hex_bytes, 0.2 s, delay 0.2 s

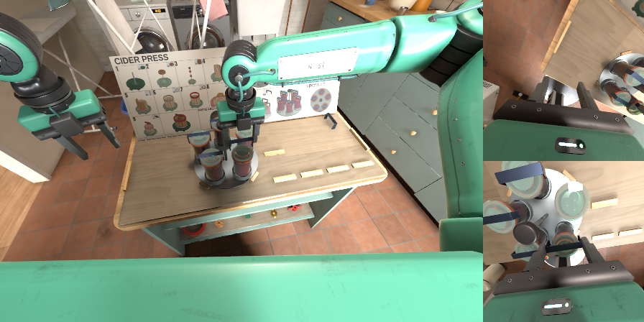R -1 376 360, 0 100 0, 98 0 20, 71. L -327 311 272, 0 100 0, 85 0 52, 57. Camera 540, 0 80 60, 100 0 0

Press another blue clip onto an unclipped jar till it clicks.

7A080682680080080096D8008008008008008007A4
